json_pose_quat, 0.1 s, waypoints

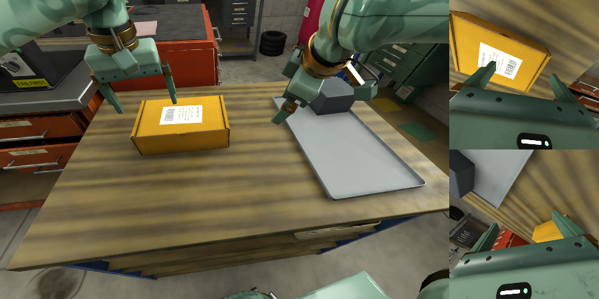R 513 -260 150, 47 -6 -88, -62 68 -38, 110. L 588 59 152, 10 -2 -99, 0 100 -2, 110. Base. Head -16 50. Camera 220 -21 379, 62 -18 -77, -27 -96 0
{"right": {"position": [0.513, -0.260, 0.150], "rotation": [0.210, -0.380, 0.892, -0.126], "gripper": 0.110}, "left": {"position": [0.588, 0.059, 0.152], "rotation": [0.051, 0.002, 0.999, -0.012], "gripper": 0.110}, "base": [0.000, 0.000, 0.000], "head": [-0.279, 0.872]}

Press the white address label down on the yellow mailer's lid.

{"right": {"position": [0.513, -0.259, 0.150], "rotation": [0.211, -0.383, 0.890, -0.132]}, "left": {"position": [0.574, 0.135, 0.173], "rotation": [0.072, -0.108, 0.991, -0.022]}, "base": [0.000, 0.001, 0.000], "head": [-0.277, 0.872]}
